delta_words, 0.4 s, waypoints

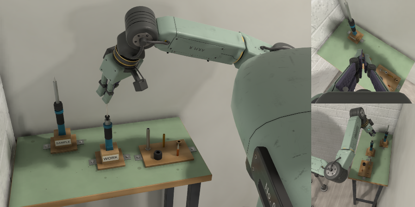R -121 462 809, -39 85 35, 66 0 75, 2. Base. Camera 692, 1 52 85, 100 -2 0

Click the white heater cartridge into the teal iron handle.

R right 1 down 9 near 1 tipaway 0 close 2 B500500500
